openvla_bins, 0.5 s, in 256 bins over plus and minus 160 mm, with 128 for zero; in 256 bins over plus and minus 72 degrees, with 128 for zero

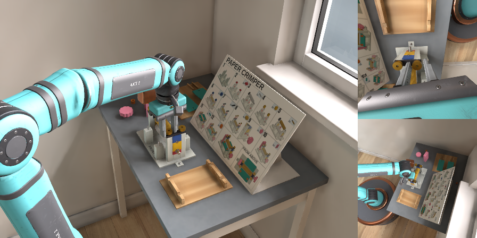R -33 37 1230, 1 80 60, -81 36 -47, 31. Camera 903, 0 -80 -60

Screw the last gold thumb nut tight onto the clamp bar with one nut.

128 128 128 128 45 66 73
